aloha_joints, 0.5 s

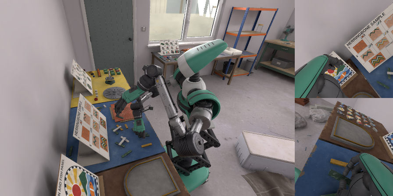R joints 61 11 -68 90 78 -72 -24, 375 144 33, -19 -1 -98, -8 100 0, 4, tips 18 33 107, 18 59 108, 7 45 63, -10 42 57, -22 42 51. L joints 93 64 -35 112 74 -115 44, 445 319 404, 0 0 -100, -98 -19 0, 96, tips 15 12 123, 21 -106 124, 4 -106 125, -13 -107 122, -28 -104 102. Torso joints 225. Base. Camera 383 881 837, -2 -84 -55, -100 1 3
[1.626, 1.125, -0.609, 1.955, 1.293, -2.003, 0.770, 1.00, 0.015, 0.012, 0.123, 0.021, -0.106, 0.124, 0.004, -0.106, 0.125, -0.013, -0.107, 0.122, -0.028, -0.104, 0.102, 1.069, 0.191, -1.182, 1.572, 1.365, -1.257, -0.424, 0.04, 0.018, 0.033, 0.107, 0.018, 0.059, 0.108, 0.007, 0.045, 0.063, -0.010, 0.042, 0.057, -0.022, 0.042, 0.051, 0.225, 0.000, 0.000, 0.000]

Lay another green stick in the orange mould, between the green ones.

[1.626, 1.125, -0.609, 1.956, 1.293, -2.004, 0.770, 1.00, 0.015, 0.012, 0.123, 0.021, -0.106, 0.124, 0.004, -0.106, 0.125, -0.013, -0.107, 0.122, -0.028, -0.104, 0.102, 0.961, 0.505, -1.065, 1.865, 1.076, -1.106, 0.106, 0.00, 0.018, 0.038, 0.104, 0.019, 0.053, 0.105, 0.007, 0.045, 0.063, -0.011, 0.042, 0.057, -0.021, 0.041, 0.052, 0.225, 0.000, 0.000, 0.000]
